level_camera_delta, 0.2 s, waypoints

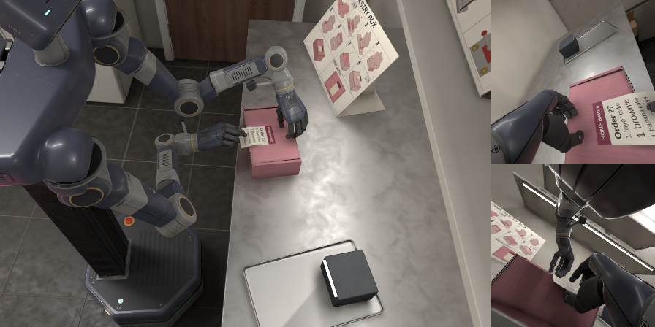R 7 1047 799, 89 44 9, 44 -90 0, 8, tips 17 29 124, 15 63 125, 6 43 73, -10 41 65, -21 40 59. L 153 1036 824, 0 100 0, -51 0 86, 30, tips 15 -23 124, 21 -68 125, 4 -69 124, -12 -72 121, -28 -74 109. Base. Camera 1130, 2 83 56, 100 -2 0

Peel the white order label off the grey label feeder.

R501523487495499512501t498500501i500499500m500501501r500500501l500500500 L500508501501500501506t500501501i500494502m500495502l500501500 B500500500
